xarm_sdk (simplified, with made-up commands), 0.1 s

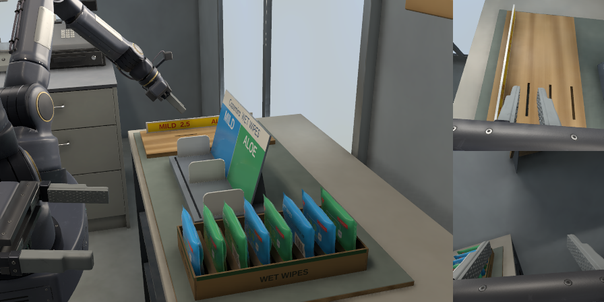R 208 -457 301, 98 -19 -7, -20 -97 -14, 110. L 477 532 119, 65 -1 -76, 0 -100 0, 24. Base. Camera 234 -1009 611, 23 90 -38, 97 -25 -2
right.set_servo_cartesian([208.0, -456.7, 301.1, -116.8, -81.0, -74.5])
right.set_gripper_position(850)
left.set_servo_cartesian([477.1, 532.4, 118.9, 179.7, -40.7, -0.1])
left.set_gripper_position(188)
base.move(0.0, 0.0, 0.0)

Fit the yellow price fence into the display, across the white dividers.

right.set_servo_cartesian([208.2, -456.3, 301.1, -116.6, -81.0, -74.8])
left.set_servo_cartesian([481.4, 574.2, 116.0, 179.9, -40.3, -0.2])
base.move(-0.1, 0.0, 0.0)
